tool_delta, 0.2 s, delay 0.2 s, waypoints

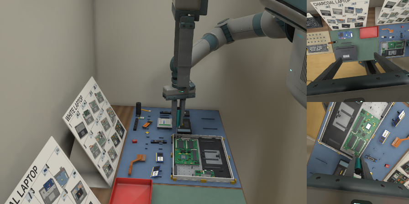R 122 641 1301, 0 100 0, -95 0 -32, 19. L 67 223 715, 0 100 0, 0 0 100, 128. Base. Camera 736, 1 39 92, 100 -3 0

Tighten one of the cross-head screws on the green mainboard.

R500500498500500396482 L499500500500500500500 B500500500
